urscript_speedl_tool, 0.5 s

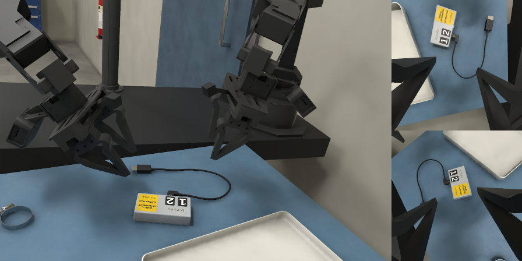R -73 267 431, 65 76 2, 2 1 -100, 66. L 69 247 478, -25 97 0, -4 -1 100, 66. Camera 363, 6 43 90, 99 -14 0

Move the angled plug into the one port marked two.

speedl(in_tool([-0.002, -0.001, -0.002, 0.00, -0.01, 0.00]), a=5) # right
rq_move(0) # right
speedl(in_tool([-0.001, 0.000, 0.000, 0.00, 0.00, 0.00]), a=5) # left
rq_move(0) # left
